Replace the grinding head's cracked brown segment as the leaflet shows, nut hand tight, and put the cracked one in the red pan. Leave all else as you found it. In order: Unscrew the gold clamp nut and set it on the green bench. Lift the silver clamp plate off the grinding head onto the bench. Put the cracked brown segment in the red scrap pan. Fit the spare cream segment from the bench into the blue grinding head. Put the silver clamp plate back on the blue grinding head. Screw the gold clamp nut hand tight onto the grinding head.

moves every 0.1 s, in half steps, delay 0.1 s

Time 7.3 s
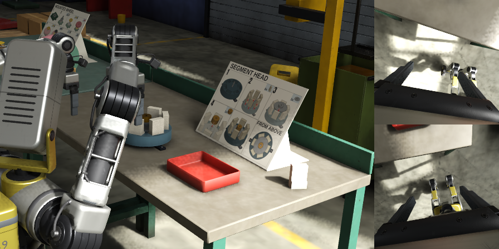C520 R463634620500600500564500423110e466601551 L406659706500600500564500423110e351619663

hold
R500496500 L500496500
R500488500e500488500 L500488500e500488500
R500478500e500476500 L500478500e500476500
R500468500e502464499 L500468500e498466501
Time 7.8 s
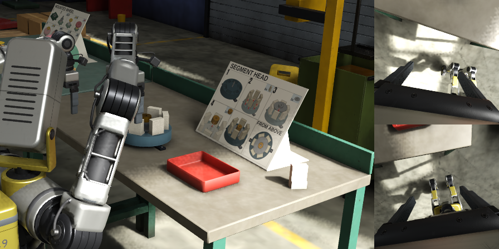C520 R463632620500600500564500423110e466600552 L406657706500600500564500423110e351618663

R500458500e500460500 L500460500e500460500
R500450500e499458503 L500450500e504456498
R500448500e497460504 L500448500e504456498
R500454500e499460503 L500454500e502458499
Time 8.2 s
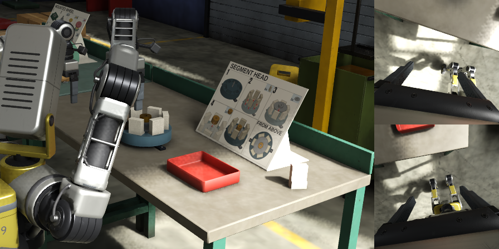C520 R463622620500600500564500423110e465592552 L406647706500600500564500423110e351609663

R500460500e500460500 L500458500e500458500
R500462500e502458499 L500462500e500460500
R500460500e500458500 L500460500e498460501
R500458500e500458500 L500458500e500458500
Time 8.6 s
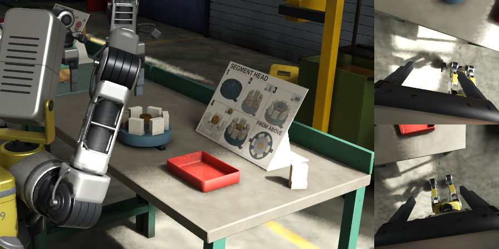C520 R463613620500600500564500423110e465583552 L406638706500600500564500423110e351600663

R500458500e500458500 L500458500e500458500
R500460500e500458500 L500460500e500458500
R500460500e500458500 L500460500e500460500
R500460500e500458500 L500460500e500460500
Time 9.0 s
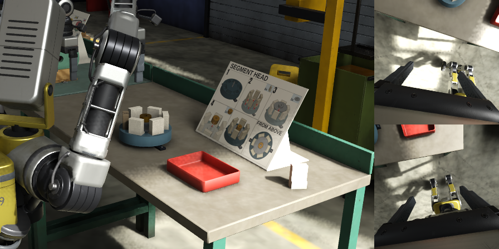C520 R463604620500600500564500423110e465574552 L406629706500600500564500423110e351591663

R500460500e500458500 L500460500e500460500
R500458500e500458500 L500458500e500458500
R500458500e500458500 L500458500e500458500
R500460500e500458500 L500460500e500458500
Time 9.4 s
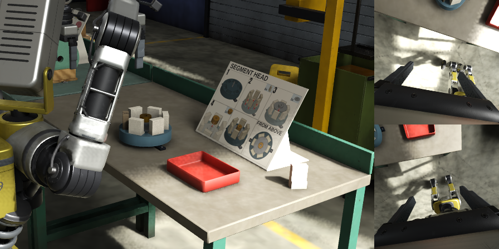C520 R463595620500600500564500423110e465565552 L406620706500600500564500423110e351582663

R500460500e500458500 L500460500e500458500
R500460500e502458499 L500460500e500460500
R500466500e503458496 L500466500e496462502
R500476500e503464496 L500478500e496468502
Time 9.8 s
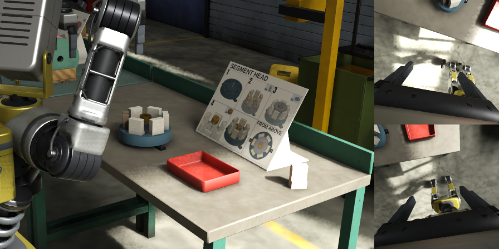C520 R463587620500600500564500423110e465556552 L406611706500600500564500423110e351573663

R500488500e501480497 L500488500e498482501
L500496500
hold
hold
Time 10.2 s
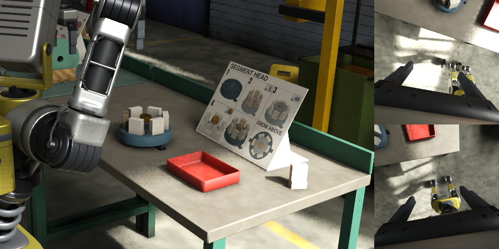C520 R463585620500600500564500423110e466551551 L406609706500600500564500423110e351569663

hold
hold
B505500501
B517500505
B533500509
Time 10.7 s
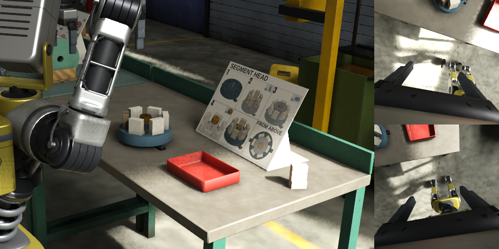C520 R463584621500600500564500423110e466551552 L407609707500600500564500423110e351569663

B546501513
B553501515
B553501515
B546500513
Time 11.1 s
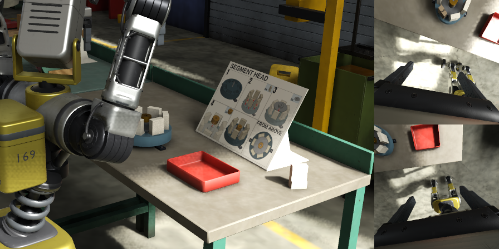C520 R477584637500600500567500426110e480551566 L416609721500600500567500426110e361569673

B534500510
B517500505
B504500498
B498500489
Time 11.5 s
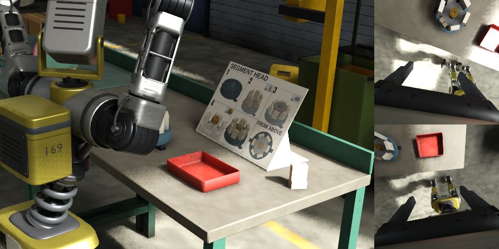C520 R485585647500600499569500427110e492551578 L423609729500600500569500427110e369569682

B498500478
B499500466
L505502502 B501500456
R502500499 B501500447
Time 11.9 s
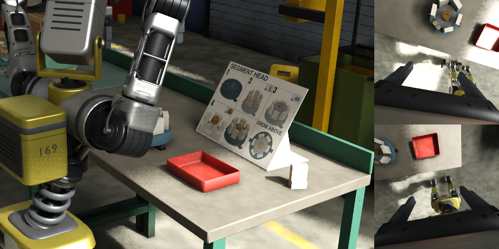C520 R489584640500600500562500421110e490551571 L436609728500600500561500421110e379569687

B501500439
R502500499 B500500432
B500500427
B500500424
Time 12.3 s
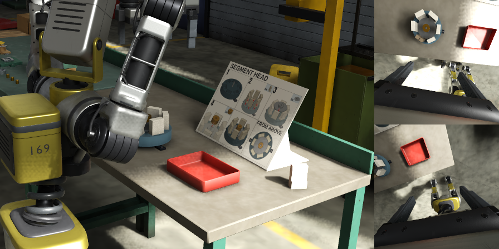C520 R500584626500600500545500410110e487551559 L465609723500600500545500410110e400569694

R499500498 L502498499 B500500422
B500500422
B500500423
B500500425
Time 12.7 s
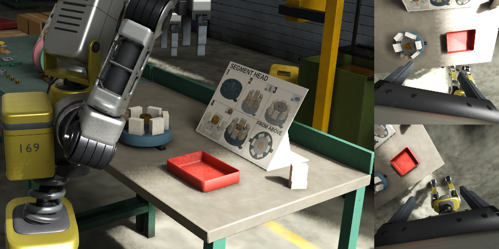C520 R507584607500600500522500403110e479551545 L496609710500600500522500403110e427569696

B500500430
B500500437
L498500501 B500500444
B500500452
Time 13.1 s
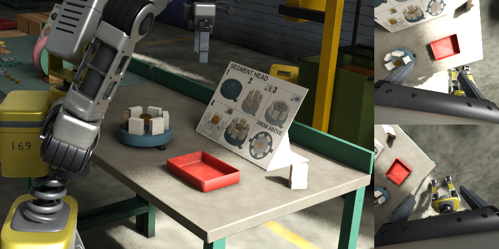C520 R510584593500600500505500400110e472551537 L517609695500600500505500400110e444569695

B500500462
L498500501 B500500473
B500500484
R499500503 L497500504
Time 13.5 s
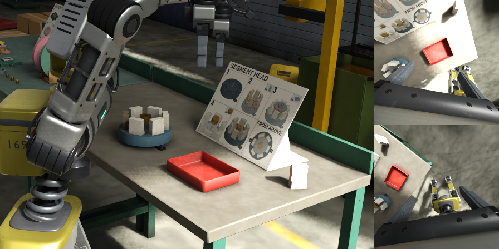C520 R510584583500600500494500400110e466551531 L528609685500600500494500400110e458569692

hold
hold
hold
hold
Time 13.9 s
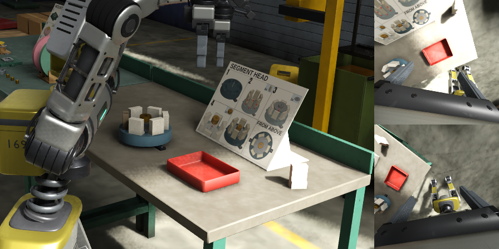C520 R510584584500600500494500400110e466551532 L528609685500600500494500400110e458569692

L492510511500508500460
L479520526500520500460
L460536546500536500460
L446550562500550500476
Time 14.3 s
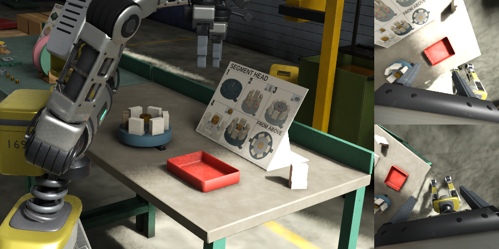C520 R510584584500600500494500400110e466551532 L525612689500600500484500401071e456571694

L437560573500558500500e444578558
L436564575500562500500e433564541
L435564576501564502500e430538521
L433564577501564502500e430530512
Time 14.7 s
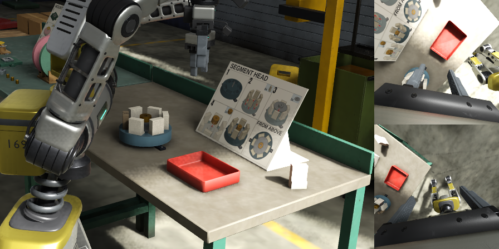C520 R510584584500600500494500400110e466551532 L512625704501600499443500418056e443586706

L433564577501564502500e433532508
L432564580503564501500e438524501
L433564581503564501500e442514495
L432564580500564500500e449508491
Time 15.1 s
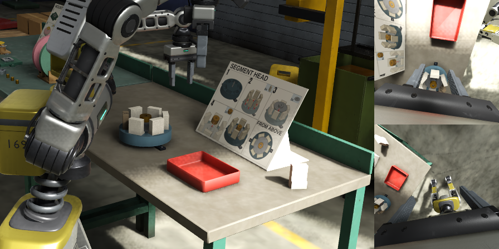C520 R510584584500600500494500400110e466551531 L498639721500600500412500453056e429592708

L431564578500564500500e456512492
L431562578503564501500e462520496
L432562580503564501500e470524499
L434564579500564500500
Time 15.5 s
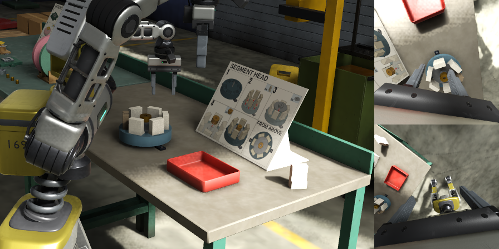C520 R510584584500600500494500400110e466551532 L483653738500600500400500500056e419596706

L436562573500562500500
L441554566503556501500
L457540550503542501500
L474526533500528500500
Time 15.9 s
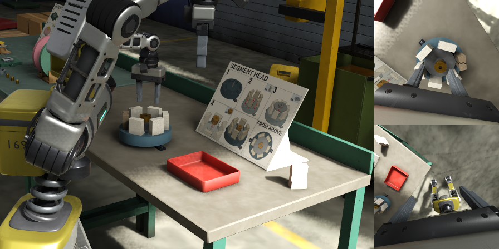C520 R510584584500600500494500400110e466551532 L469666754500600500410500544056e416601707

L488512517500514500500
L495504504
hold
hold
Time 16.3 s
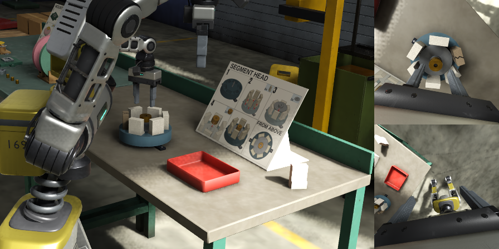C520 R510584584500600500494500400110e466551532 L468668756500600499413500549056e416602707

L504514503
L505532506
L506550508
L507560505
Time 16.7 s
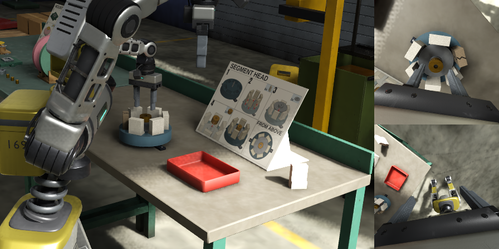C520 R510584584500600500494500400110e466551532 L469674757500600499413500549056e418604708

L504550503502500499500
L500532500
L499514498
L500504500
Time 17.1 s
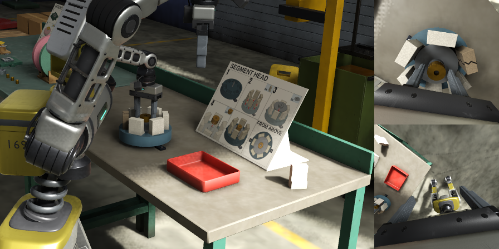C520 R510584584500600500494500400110e466551532 L469682758500600500413500549056e420606709

hold
hold
L500500500500500500474
hold
hold
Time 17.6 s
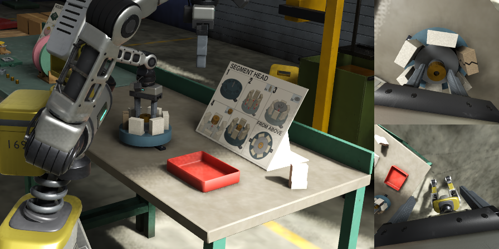C520 R510584584500600500494500400110e466551532 L469682758500600500413500549041e420606709

hold
L500500500500494500500
L500500500500456500500
L500500500500416500500
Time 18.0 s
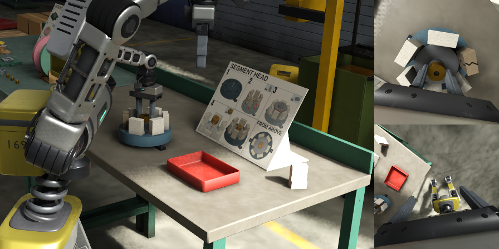C520 R510584584500600500494500400110e466551532 L469682758500600500407500537042e420606709

L500500500500398500500
L500500500500394500500
L500500500500392500500
L500500500500392500500
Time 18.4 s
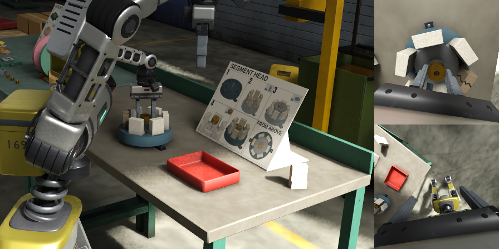C520 R510584584500600500494500400110e466551532 L469682758500600500404500471042e420604709

L500500500500394500500
L500500500500394500500
L500500500500394500500
L500500500500394500500
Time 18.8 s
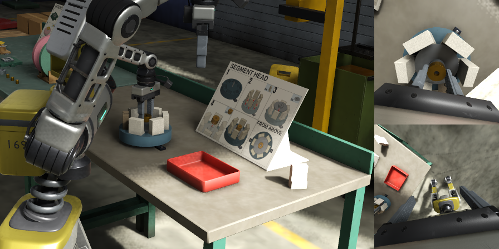C520 R510584584500600500494500400110e466551532 L469682758500600500454500411042e422602709

L500500500500392500500
L500500500500392500500
L500500500500394500500
L500500500502394499500
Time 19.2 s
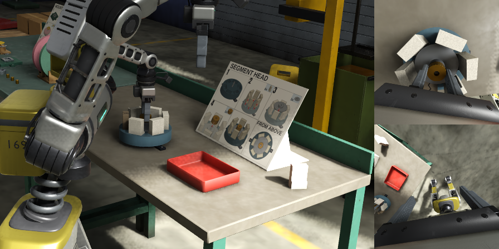C520 R510584584500600500494500400110e466551532 L469682758500600500532500405042e423600709

L500500500502394499500
L500500500500394500500
L500500500500392500500
L500500500500392500500
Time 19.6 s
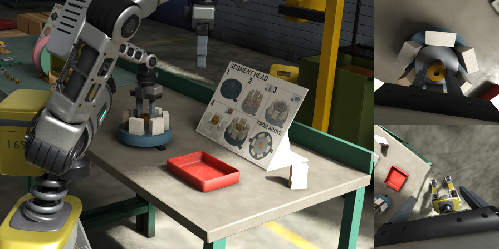C520 R510584584500600500494500400110e466551532 L469682758500600500594500465042e426597709

L500500500500394500500
L500500500500394500500e516482497
L500500500502394499500
L500500500502394499500
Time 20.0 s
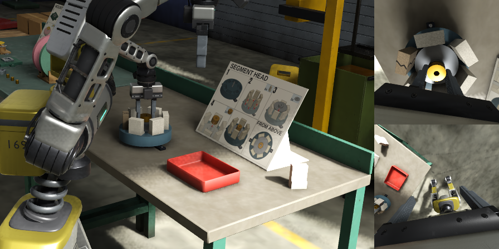C520 R510584584500600500494500400110e466551532 L469682758500600500594500533042e428595708

L500500500500392500500
L500500500500392500500
L500500500502394499500
L500500500502394499500
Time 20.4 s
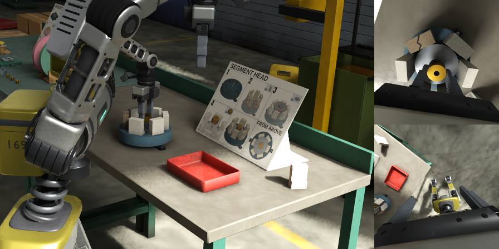C520 R510584584500600500494500400110e466551532 L469682758500600500542500591042e431592708

L500500500502394499500
L500500500502400499500
L500500500502438499500
L500500500502486499512
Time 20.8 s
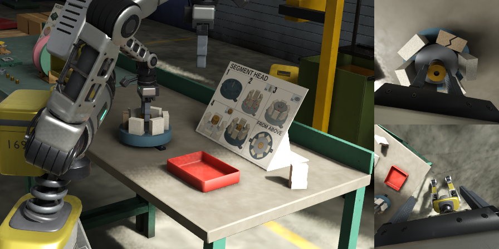C520 R510584584500600500494500400110e466551532 L469682758500600500470500595042e435589707

L500500500500542500500e498500501
L500500500500586500500
L500502500500608500500
L500502500500612500500
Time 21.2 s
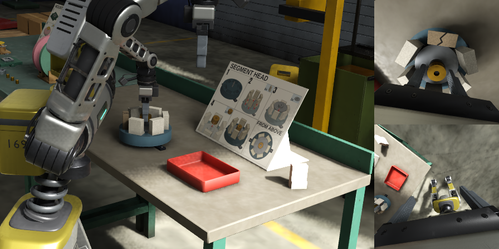C520 R510584584500600500494500400110e466551531 L469682757500600500509500600054e434589707

L499500503502612499500
L500500500500610500500
L500500500501610502500
L500500500501610502500
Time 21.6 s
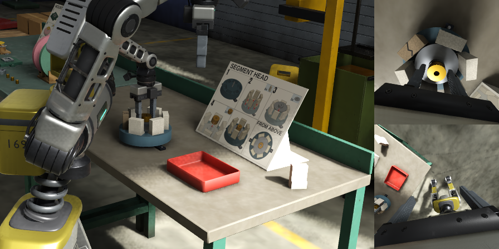C520 R510584584500600500494500400110e466551531 L469682757500600500580500560054e429593708

L500500500500612500500
L500500500500612500500
L500500500500610500500
L500500500498610501500
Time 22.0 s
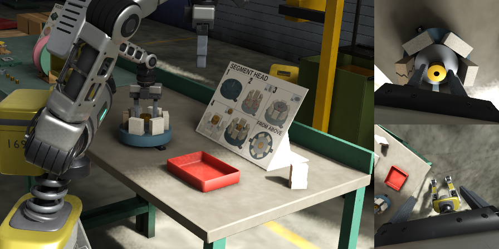C520 R510584584500600500494500400110e466551531 L469682758500600501598500482054e426596708

L500500500500610500500
L500500500500612500500
L500500500501612502500
L500500500501610502500
